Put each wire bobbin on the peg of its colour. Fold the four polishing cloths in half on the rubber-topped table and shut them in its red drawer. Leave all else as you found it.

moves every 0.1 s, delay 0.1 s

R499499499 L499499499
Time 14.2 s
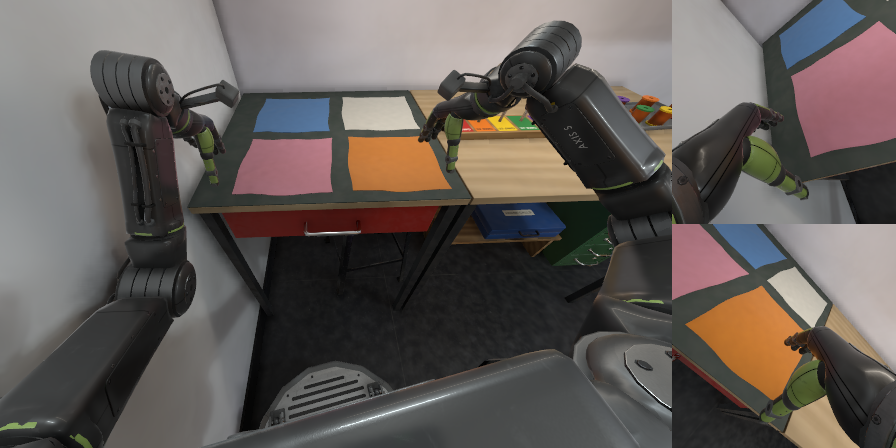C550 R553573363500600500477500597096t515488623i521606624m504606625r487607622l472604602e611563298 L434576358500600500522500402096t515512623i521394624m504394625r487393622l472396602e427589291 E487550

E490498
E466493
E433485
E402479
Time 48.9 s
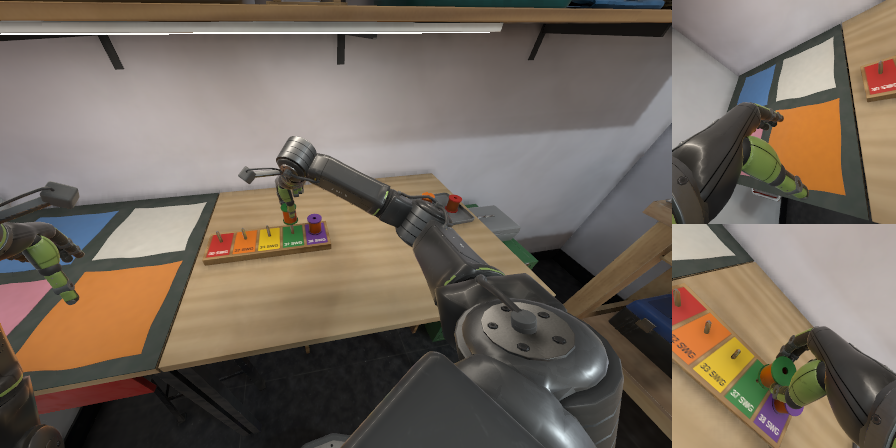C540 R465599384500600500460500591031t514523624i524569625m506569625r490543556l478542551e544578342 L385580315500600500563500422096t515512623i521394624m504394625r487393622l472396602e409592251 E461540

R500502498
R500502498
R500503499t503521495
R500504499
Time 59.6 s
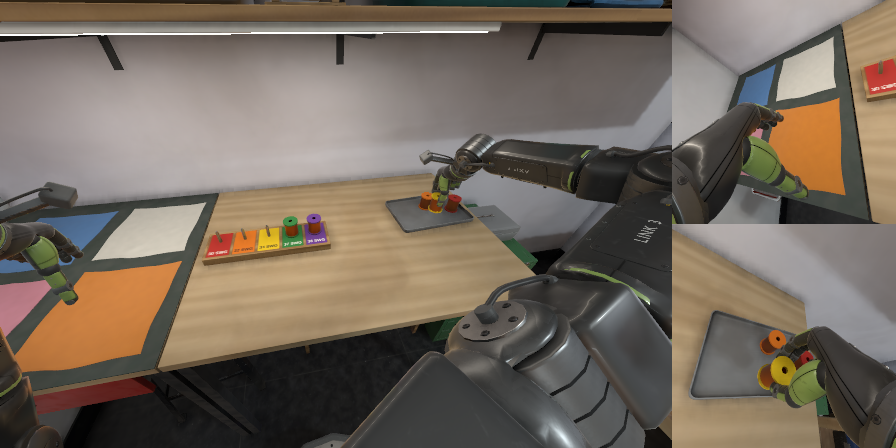C540 R579603404501600500518500598030t515524624i524570625m506569625r490542556l478542551e602538309 L384580315500600500563500422096t515512623i521394624m504394625r487393622l472396602e408592251 E461540

R481479493
R476482493e500506502
R471487492500498501500
R465492492500495501500
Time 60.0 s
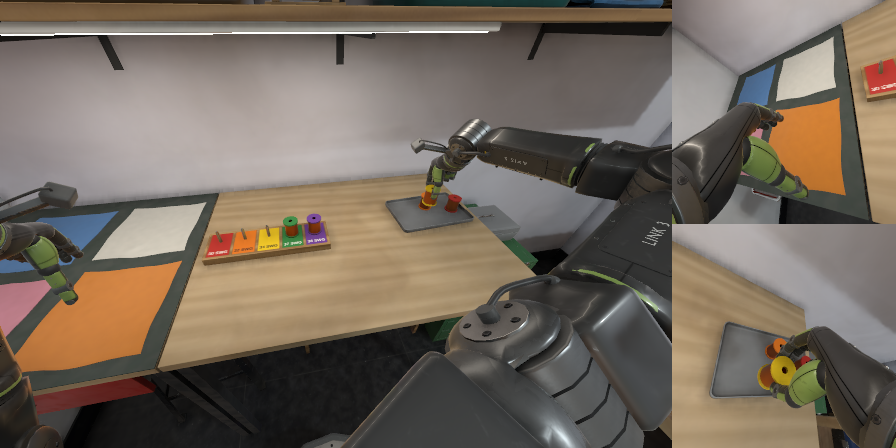C540 R571595401501600500518500598030t515524624i524570625m506569625r490543556l478542551e603537309 L384580315500600500563500422096t515512623i521394624m504394625r487393622l472396602e408592251 E461540

R461495492500493500500
R457497492500493500500
R456498492500493500500
R456499492500492500500
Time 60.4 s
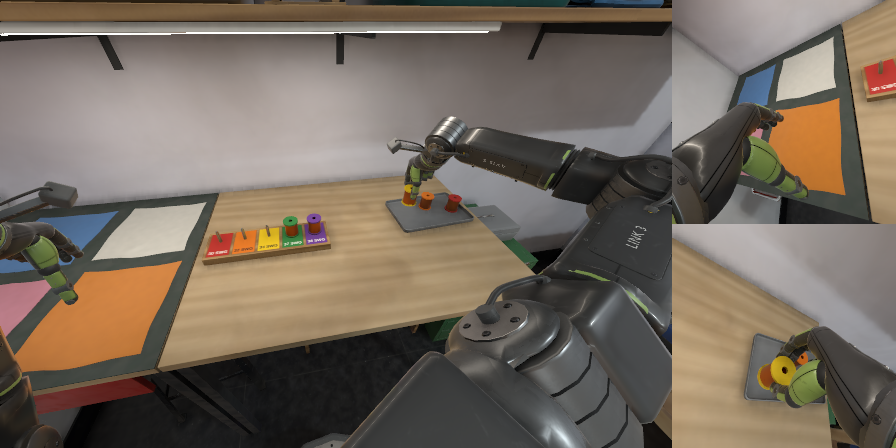C540 R552593398500600500508500600030t515524624i524570625m506569625r490543556l478542551e601543314 L384580315500600500563500422096t515512623i521394624m504394625r487393622l472396602e408592251 E461540

R457499492500492500500
R457498491500493500500
R456498491500493500500
R456498492500492500500
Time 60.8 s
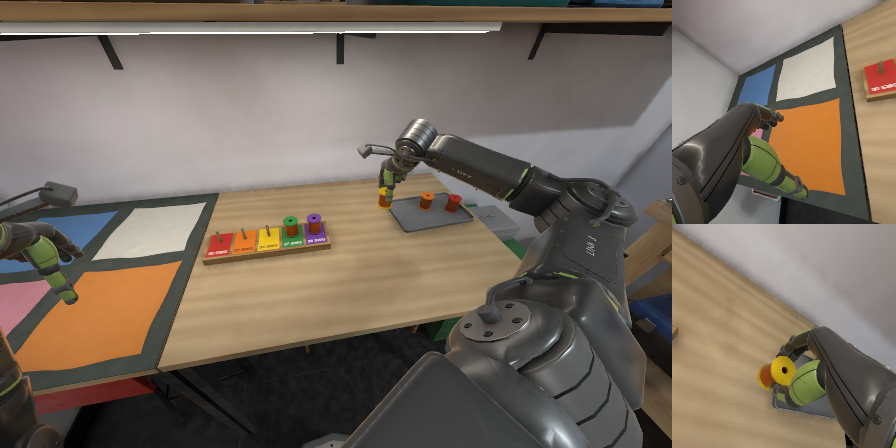C540 R533593395500600500496500600030t515524624i524570625m506569625r490543556l478542551e595556322 L384580315500600500563500422096t515512623i521394624m504394625r487393622l472396602e408592251 E461540

R457498492500492500500
R456498492500492500500t501520494
R456498492500492500500
R456498492500493500500
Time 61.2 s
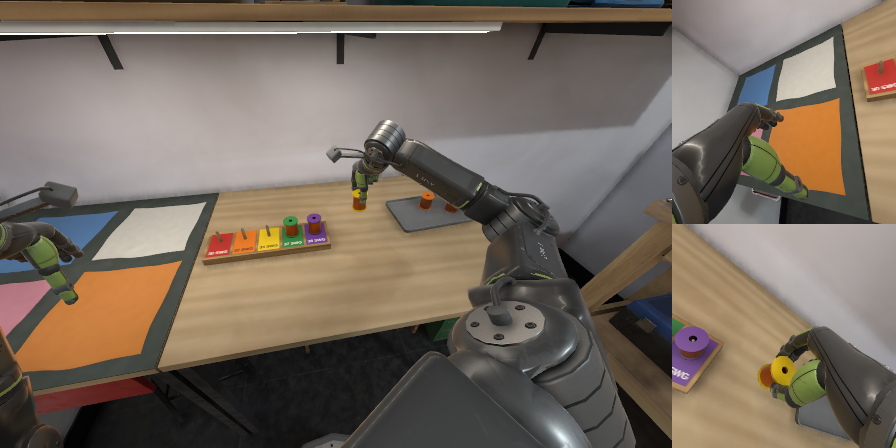C540 R513593392501600500484500599030t514524624i524570625m506569625r490543556l478542551e582569331 L384580315500600500563500422096t515512623i521394624m504394625r487393622l472396602e408592251 E461540

R457499491500493500500
R457499491500492501500
R457498492501492501500
R456498492501493500500
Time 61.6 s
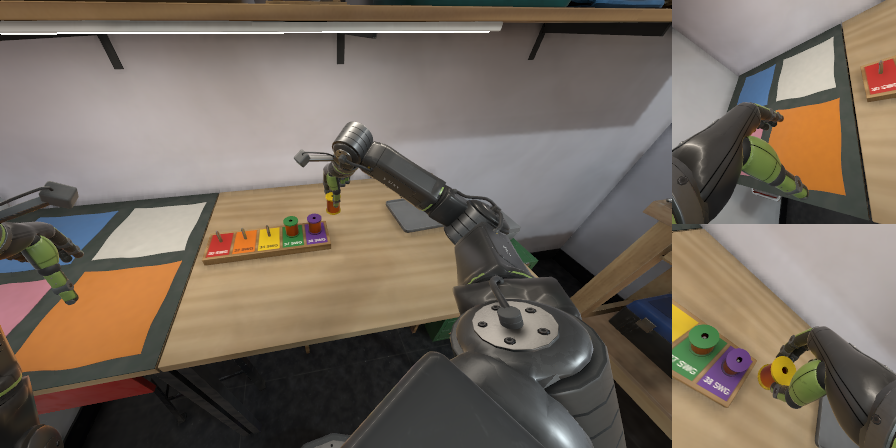C540 R496593389500600500474500597030t514524624i524570625m506569625r490543556l478542551e567575337 L385580314500600500563500422096t515512623i521394624m504394625r487393622l472396602e408592251 E461540

R456498492500493500500
R457498492500492500500
R457498491500492500500
R456498491501493501500
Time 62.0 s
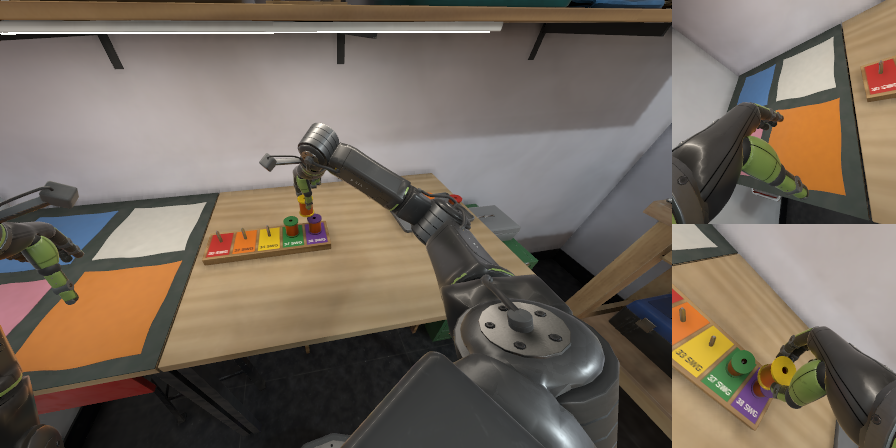C540 R475593386501600500462500592030t514524624i524570625m506569625r490543556l478542551e552577341 L385580314500600500563500422096t515512623i521394624m504394625r487393622l472396602e408592251 E461540

R458498492501493501500
R462499492500493500500
R468500493500495500500
R477502495
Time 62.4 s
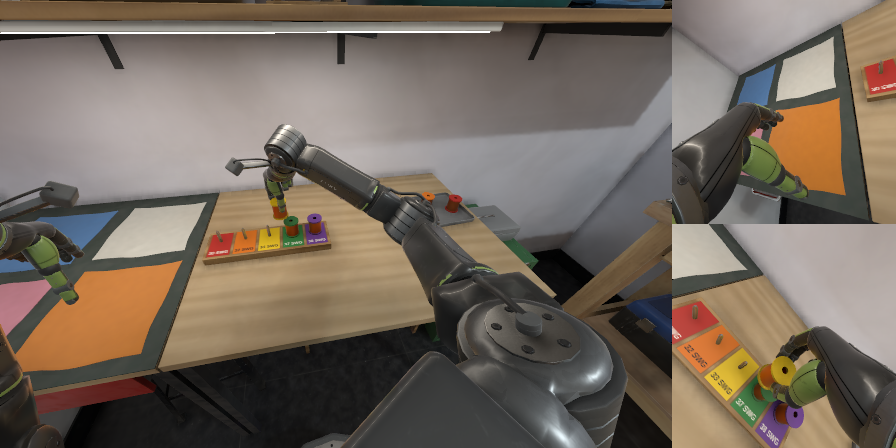C540 R459593383501600500453500588030t514524624i524570625m506569625r490543556l478542551e538576343 L385580314500600500563500422096t515512623i521394624m504394625r487393622l472396602e409592251 E461540

R485504496501499501500
R489505496501499501500e490507497
R491506496
R493505496
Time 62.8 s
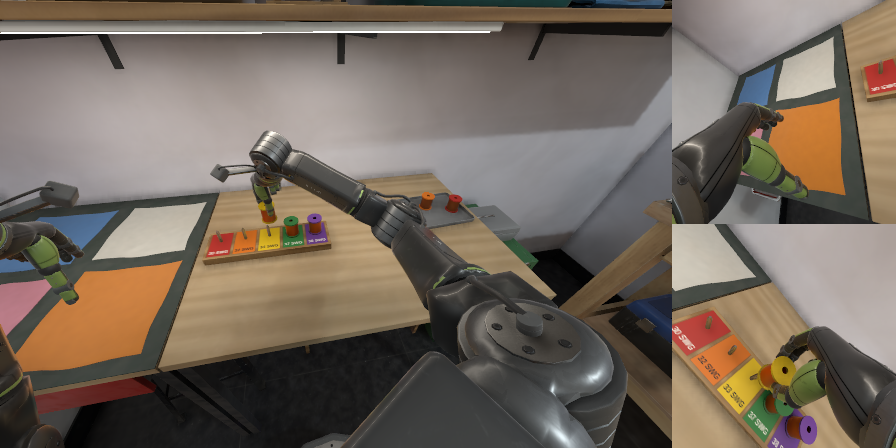C540 R450596382500600501451500587030t514524624i524570625m506569625r490543556l478542551e531578342 L385580314500600500563500422096t515512623i521394624m504394625r487393622l472396602e409592251 E461540

R494502497500500500500t503520495
R496501498
hold
hold
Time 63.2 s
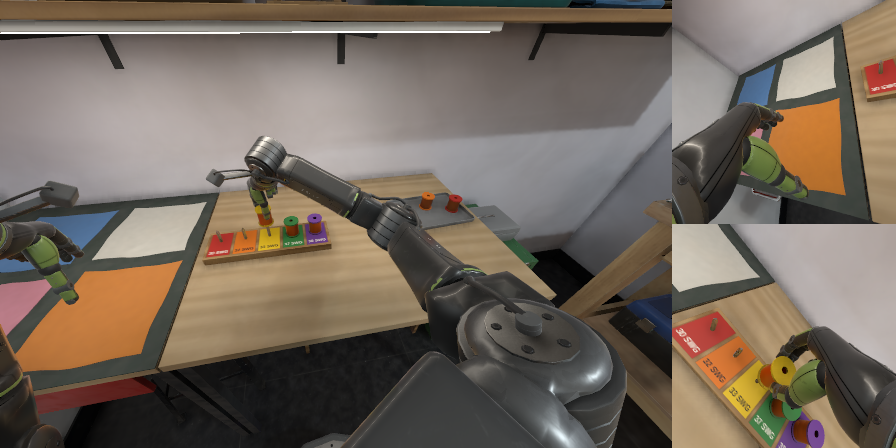C540 R448598381500600500451500587030t515524624i524570625m506569625r490543556l478542551e529579341 L385580314500600500563500422096t515512623i521394624m504394625r487393622l472396602e409592251 E461540

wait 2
R500499498
R500500498
R501500498
R501501499
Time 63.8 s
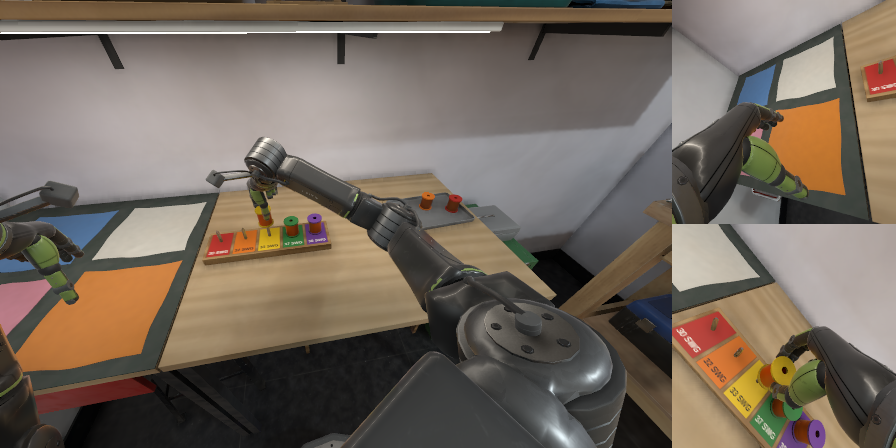C540 R448599381500600500451500587030t515524624i524570625m506569625r490543556l478542551e529579341 L385580314500600500563500422096t515512623i521394624m504394625r487393622l472396602e409592251 E461540

R500502499
R500503498
R500503498
R500504499
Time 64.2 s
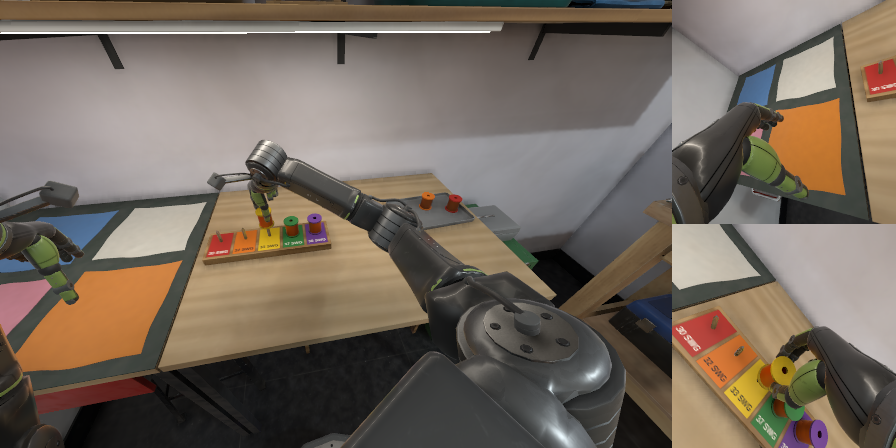C540 R448600381500600500451500587030t515524624i524570625m506569625r490543556l478542551e530580341 L385580314500600500563500422096t515512623i521394624m504394625r487393622l472396602e409592251 E461540

R501504499
R501504499
R500504499
R500505499
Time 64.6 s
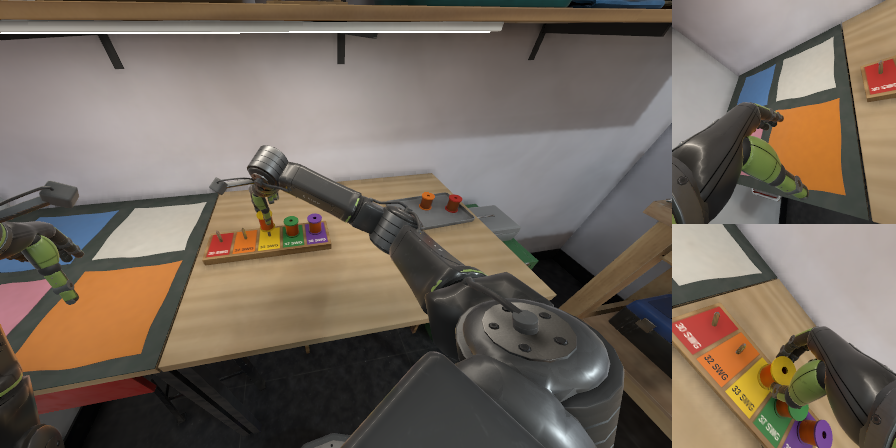C540 R448603381500600500451500587030t515524624i524570625m506569625r490543556l478542551e530581341 L385580314500600500563500422096t515512623i521394624m504394625r487393622l472396602e409592251 E461540

R500506499
R500506499
R500506498
R500506498
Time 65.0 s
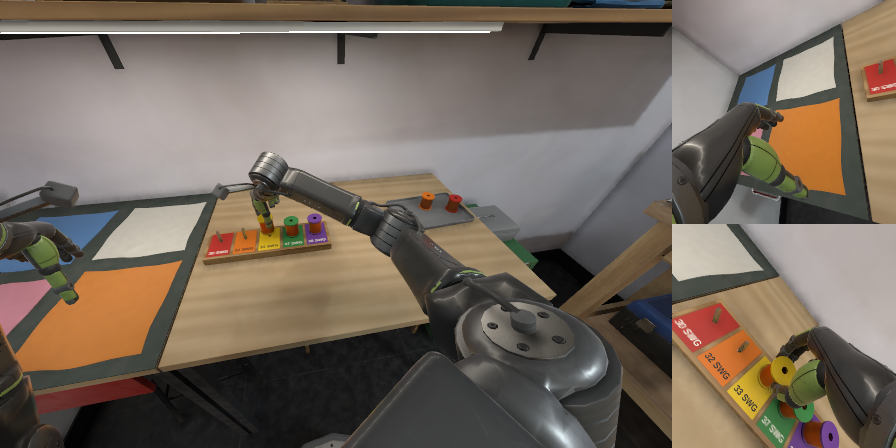C540 R448606381500600500451500587030t515524624i524570625m506569625r490543556l478542551e531582340 L385580314500600500563500422096t515512623i521394624m504394625r487393622l472396602e409592251 E461540

R500506499
R501506499
R501505498
R500503498
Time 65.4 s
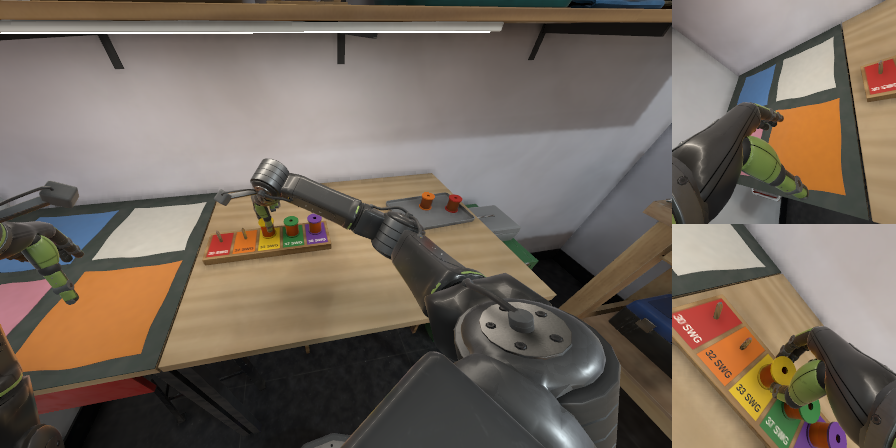C540 R448610381500600500451500587030t515524624i524570625m506569625r490543556l478542551e532584340 L385580314500600500563500422096t515512623i521394624m504394625r487393622l472396602e409592251 E461540

hold
hold
hold
R500499499t500510498i499494498m500495498
Rt500501500i500499500m500499500
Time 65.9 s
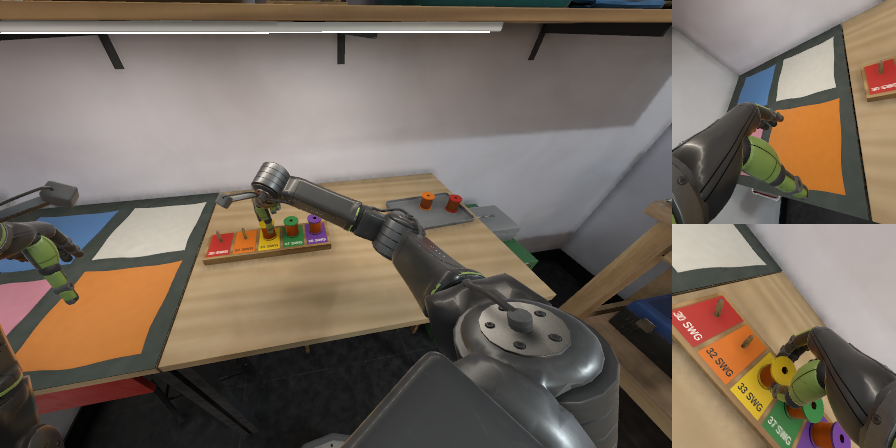C540 R448611381500600500451500587030t515524624i524569625m506569625r490543556l478542551e532584340 L385580315500600500563500422096t515512623i521394624m504394625r487393622l472396602e409592251 E461540

Rt500498500i500502500m500502500
Rt500496500i500505500m500505500
Rt500491500i500511500m500512500r500499502l500499501
Rt501485500i500515500m500516500r500497503l501498505
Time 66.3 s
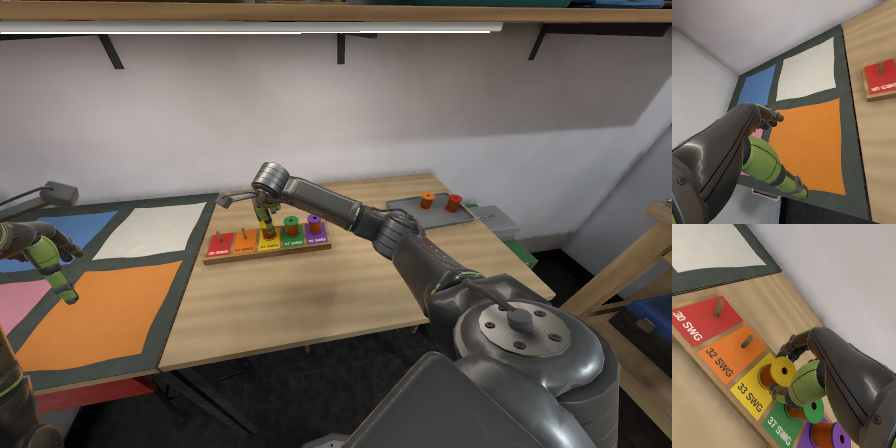C540 R448611381500600500451500587035t514521624i524572625m506571625r490543556l478542551e532584340 L385580315500600500563500422096t515512623i521394624m504394625r487393622l472396602e409592251 E461540

Rt501489500i500511500m500512500r500498506l500499503
Rt500494500m500505500r500499504l501498505
Rt500499500i500501500l500499504
Rr500500502
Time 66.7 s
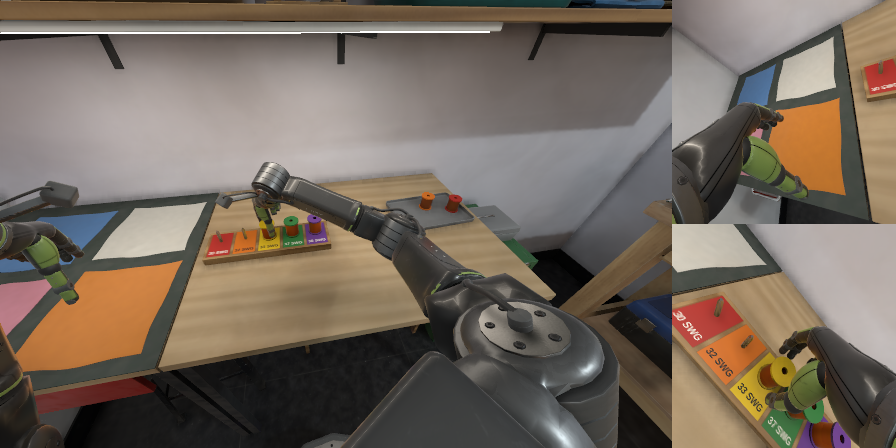C540 R448611381500600500451500587062t515508624i524585625m506585625r490540561l478540555e532584340 L385580315500600500563500422096t515512623i521394624m504394625r487393622l472396602e409592251 E461540

Rr500500502
Rr500500502l501500501
Rr500500502l501500501
Rr500500502
Rr500500502
R500498499
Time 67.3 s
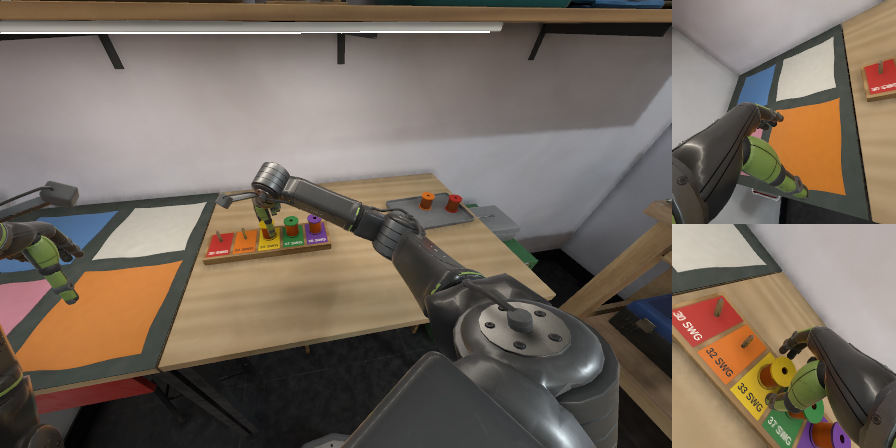C540 R448611381500600500451500587062t515508624i524586625m506585625r490540565l479539559e532584340 L385580315500600500563500422096t515512623i521394624m504394625r487393622l472396602e409592251 E461540

R500496499
R500491498
R500485498
R501482499
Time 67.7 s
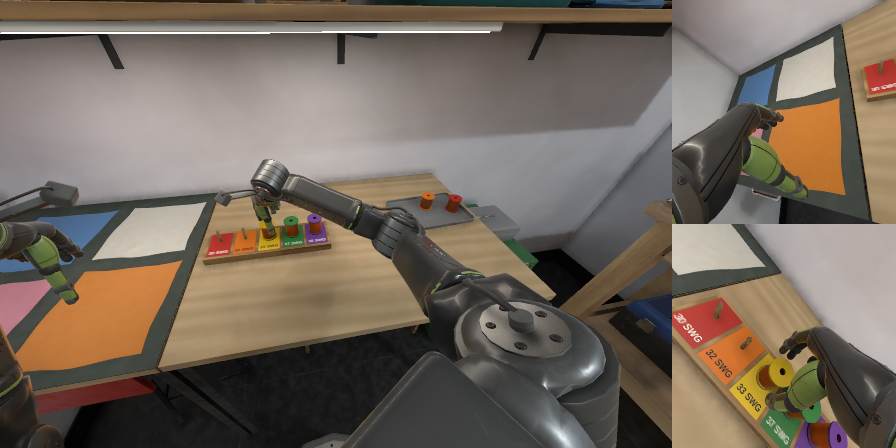C540 R448609381500600500451500587062t515508624i524586625m506585625r490540566l479539559e532584340 L385580315500600500563500422096t515512623i521394624m504394625r487393622l472396602e409592251 E461540

R503480500
R507481501e500495502
R513484501
R518488503
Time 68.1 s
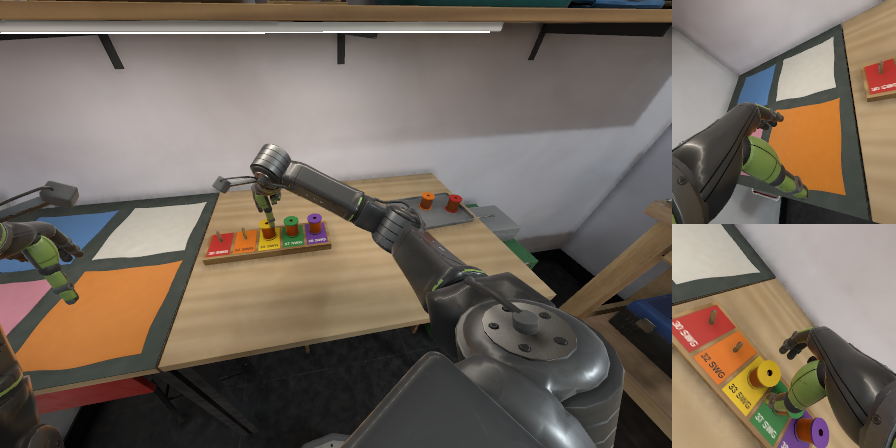C540 R450601382500600501451500587062t515508625i524586625m506585625r490540566l479539559e532580341 L385580315500600500563500422096t515512623i521394624m504394625r487393622l472396602e409592251 E461540

R523490505500501500500
R528493507500502500500
R533495509500504500500
R536497511500506500500
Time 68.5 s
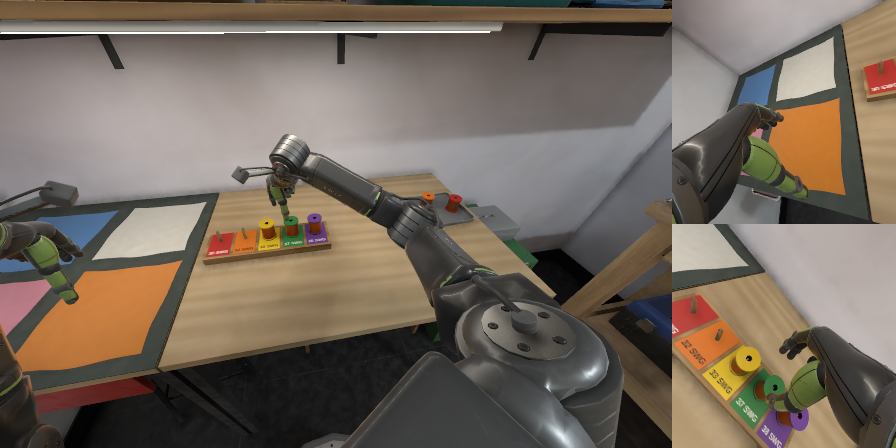C540 R461598385500600501453499588062t515508625i524586625m506585625r490540566l479539559e540579342 L385580315500600500563500422096t515512623i521394624m504394625r487393622l472396602e409592251 E461540

R538499512500507500500
R539499513500507499500e526500496
R539499512500507499500
R539499512500507500500
